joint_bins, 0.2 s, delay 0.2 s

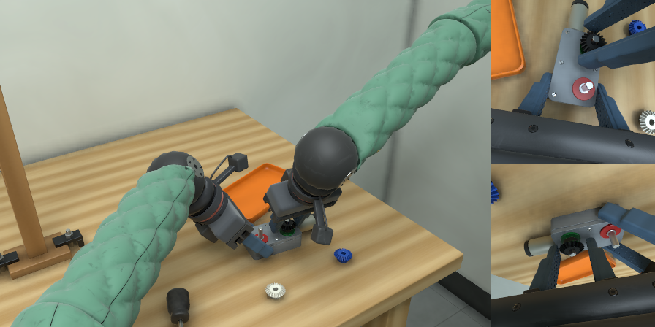R joints 109 -5 -100 104 -103 85 -66, 601 318 50, 50 -3 -87, 6 100 0, 37. L joints 118 79 -122 117 129 -64 112, 615 370 21, -5 -64 -77, -100 7 0, 56. Torso joints 445. Camera 16 701 575, 77 -40 -50, -47 -88 -2

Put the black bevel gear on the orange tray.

128 128 128 128 128 128 128 0 128 128 128 128 128 128 128 106 128
